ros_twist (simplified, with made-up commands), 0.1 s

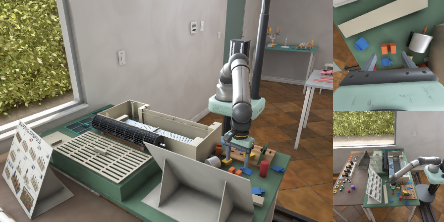R 663 305 82, 1 0 -100, -13 -99 -1, 71. Base. Camera 1523 569 688, -74 -54 -40, -58 82 -2

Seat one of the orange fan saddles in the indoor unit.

twist: {linear: {x: 0.001, y: 0.000, z: -0.020}, angular: {x: 0.00, y: 0.00, z: 0.00}}
gripper: {position: 0.071}
cmd_vel: {linear: {x: 0.000, y: 0.000}, angular: {z: 0.00}}
